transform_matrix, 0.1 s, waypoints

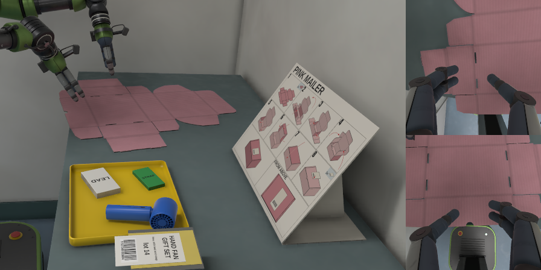R 379 7 74, 50 2 -87, 12 -99 5, 53, tips 0 -35 145, 12 35 146, -12 35 146. L 509 153 107, 21 6 -98, -8 -99 -7, 52, tips 0 34 145, 12 -35 146, -12 -35 146. Base. Camera 289 -1365 584, 32 84 -43, 94 -32 9
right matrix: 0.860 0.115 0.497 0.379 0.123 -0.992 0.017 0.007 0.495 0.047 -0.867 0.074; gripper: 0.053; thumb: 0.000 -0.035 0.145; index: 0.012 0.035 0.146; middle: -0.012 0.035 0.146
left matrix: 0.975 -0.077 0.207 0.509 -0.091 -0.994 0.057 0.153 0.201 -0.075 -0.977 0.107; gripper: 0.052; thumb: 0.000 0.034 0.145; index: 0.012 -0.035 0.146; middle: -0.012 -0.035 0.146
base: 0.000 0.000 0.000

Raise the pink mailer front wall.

right matrix: 0.856 0.110 0.505 0.328 0.110 -0.993 0.029 0.052 0.505 0.031 -0.862 0.075; gripper: 0.044; thumb: 0.000 -0.026 0.144; index: 0.012 0.029 0.146; middle: -0.012 0.029 0.146
left matrix: 0.977 -0.041 0.210 0.532 -0.060 -0.994 0.086 0.126 0.205 -0.097 -0.974 0.114; gripper: 0.044; thumb: 0.000 0.030 0.145; index: 0.012 -0.031 0.146; middle: -0.012 -0.031 0.146
base: 0.000 0.001 0.000
